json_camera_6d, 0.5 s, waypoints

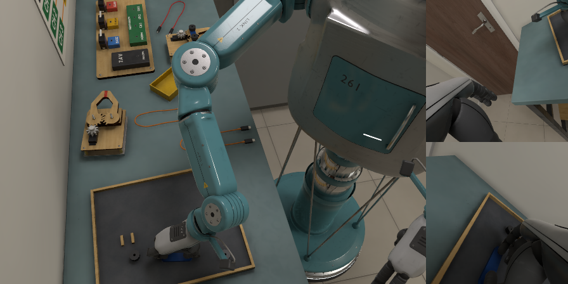R -83 257 809, -1 59 81, -100 3 -4, 19, tips 17 23 106, 17 70 107, 6 43 75. L 316 230 654, 0 58 81, 62 -64 46, 96, tips 15 12 123, 21 -106 124, 4 -106 125. Base. Camera 814, 0 -58 -81
{"right": {"position": [-0.083, 0.257, 0.809], "rotation": [0.045, 0.807, -0.589, -0.999, 0.030, -0.035], "gripper": 0.019, "thumb": [0.017, 0.023, 0.106], "index": [0.017, 0.070, 0.107], "middle": [0.006, 0.043, 0.075]}, "left": {"position": [0.316, 0.230, 0.654], "rotation": [-0.785, -0.503, 0.361, 0.619, -0.637, 0.460], "gripper": 0.096, "thumb": [0.015, 0.012, 0.123], "index": [0.021, -0.106, 0.124], "middle": [0.004, -0.106, 0.125]}, "base": [0.000, 0.000, 0.000]}

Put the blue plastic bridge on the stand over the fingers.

{"right": {"position": [-0.085, 0.254, 0.815], "rotation": [0.044, 0.810, -0.585, -0.999, 0.032, -0.031], "gripper": 0.021, "thumb": [0.016, 0.022, 0.107], "index": [0.016, 0.073, 0.109], "middle": [0.006, 0.043, 0.075]}, "left": {"position": [0.316, 0.230, 0.653], "rotation": [-0.785, -0.502, 0.361, 0.619, -0.637, 0.459], "gripper": 0.096, "thumb": [0.015, 0.012, 0.123], "index": [0.021, -0.106, 0.124], "middle": [0.004, -0.106, 0.125]}, "base": [0.000, 0.000, 0.000]}
